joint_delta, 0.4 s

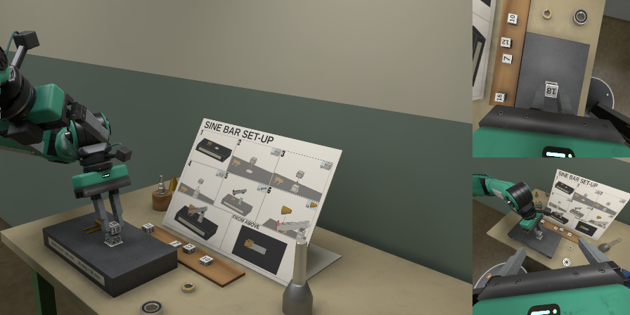R joints 68 40 -36 138 -101 86 13, 449 -78 1148, 43 64 -63, 90 -38 23, 110. L joints 58 40 -60 124 -113 91 18, 497 102 908, 18 -28 -94, -83 -56 0, 23. Torso joints 588. Base. Camera 555 -829 1343, 22 93 -30, 98 -22 2

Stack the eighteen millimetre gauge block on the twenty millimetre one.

L494501497499493494497490 B500500500
